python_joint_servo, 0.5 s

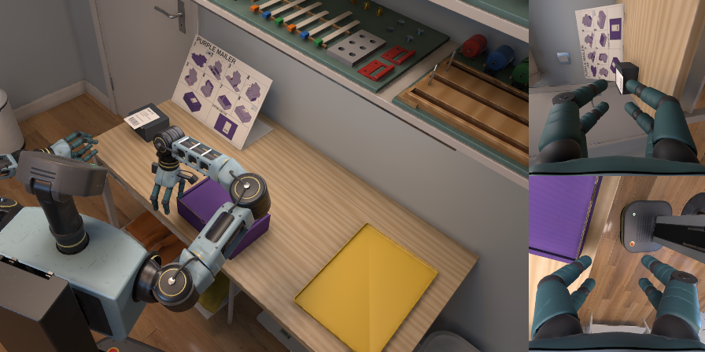R joints 108 22 -100 97 -65 88 73, 403 -27 937, -17 0 -98, -98 0 17, 65, tips 19 -41 131, 19 41 131, -19 41 131, -19 -41 131. L joints 54 95 -81 115 66 14 13, 535 335 917, 88 -44 -20, -18 9 -98, 23, tips 18 20 131, 19 -20 131, -19 -19 131, -19 20 131. Torso joints 608. Base. Camera -375 -522 2031, 66 17 -73, 34 -94 8
right.servo_j([1.879, 0.378, -1.738, 1.687, -1.127, 1.538, 1.269])
right.gripper.move(0.065)
right.move_thumb(0.019, -0.041, 0.131)
right.move_index(0.019, 0.041, 0.131)
right.move_middle(-0.019, 0.041, 0.131)
right.move_ring(-0.019, -0.041, 0.131)
left.servo_j([0.946, 1.652, -1.412, 2.012, 1.147, 0.242, 0.236])
left.gripper.move(0.023)
left.move_thumb(0.018, 0.020, 0.131)
left.move_index(0.019, -0.020, 0.131)
left.move_middle(-0.019, -0.019, 0.131)
left.move_ring(-0.019, 0.020, 0.131)
torso.move(0.608)
base.move(0.000, 0.000, 0.000)

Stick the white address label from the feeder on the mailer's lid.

right.servo_j([1.877, 0.376, -1.738, 1.682, -1.127, 1.538, 1.266])
right.move_index(0.019, 0.040, 0.131)
right.move_ring(-0.019, -0.040, 0.131)
left.servo_j([1.051, 1.436, -1.419, 1.769, 0.743, 0.174, 0.650])
left.gripper.move(0.024)
left.move_index(0.019, -0.021, 0.130)
left.move_middle(-0.019, -0.020, 0.131)
